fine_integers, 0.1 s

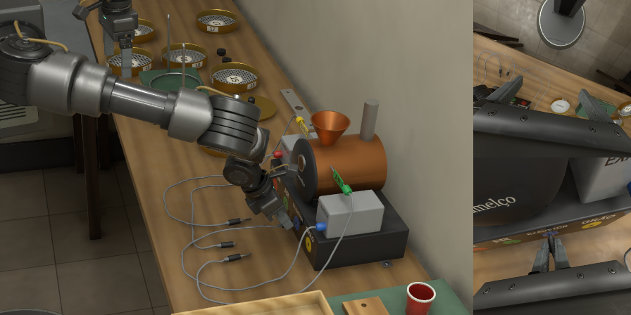R 617 -314 50, 55 -9 -83, -16 -99 0, 12. L 315 -32 379, 0 0 -100, 0 100 0, 110. Camera -157 -1553 1159, 38 75 -54, 90 -43 5
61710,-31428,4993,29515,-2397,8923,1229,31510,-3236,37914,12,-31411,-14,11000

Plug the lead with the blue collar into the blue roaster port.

62829,-31645,4972,29515,-2403,8929,0,31512,-3236,37913,12,-31412,-12,11000
